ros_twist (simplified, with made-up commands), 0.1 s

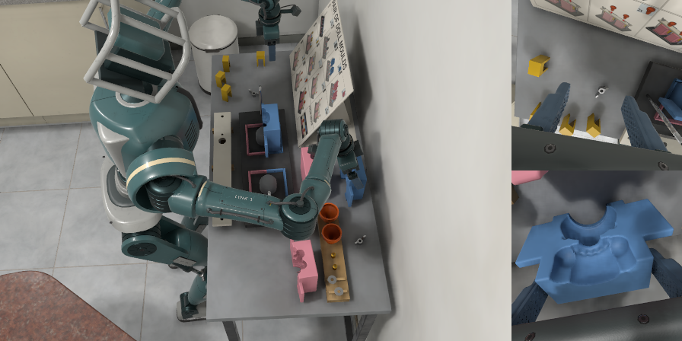R 572 -143 97, 37 -5 -93, 14 99 0, 110. L 443 317 182, 0 0 -100, -16 -99 0, 62. Base. Camera 149 -899 1378, 9 54 -84, 97 -24 -5

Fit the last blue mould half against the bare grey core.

right_twist: {linear: {x: 0.000, y: 0.000, z: 0.000}, angular: {x: 0.00, y: 0.00, z: 0.00}}
right_gripper: {position: 0.110}
left_twist: {linear: {x: 0.000, y: 0.000, z: 0.000}, angular: {x: 0.00, y: 0.00, z: 0.00}}
left_gripper: {position: 0.062}
cmd_vel: {linear: {x: 0.000, y: 0.000}, angular: {z: 0.00}}
